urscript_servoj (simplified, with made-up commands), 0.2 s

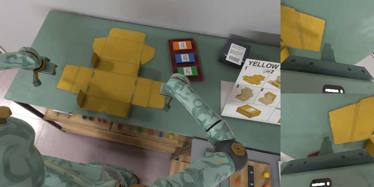R joints 74 54 -82 98 88 -83 71, 539 -302 48, 25 1 -97, 1 100 1, 0. L joints 100 51 -117 98 91 -64 72, 539 295 47, 25 -1 -97, 0 100 -1, 0. Torso joints 305. Base. Camera 145 -229 903, 40 8 -92, 20 -98 0
right: servoj([1.2950, 0.9492, -1.4226, 1.7064, 1.5356, -1.4447, 1.2368])
right: rq_move(255)
left: servoj([1.7467, 0.8869, -2.0492, 1.7111, 1.5967, -1.1129, 1.2513])
left: rq_move(255)
set_torso([0.305])
set_base([0.000, 0.000, 0.0000])

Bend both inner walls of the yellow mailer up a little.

right: servoj([1.2836, 0.9499, -1.4227, 1.6967, 1.5202, -1.4279, 1.2264])
left: servoj([1.7355, 0.8880, -2.0498, 1.7037, 1.5813, -1.1023, 1.2490])
set_base([0.000, 0.000, -0.0005])
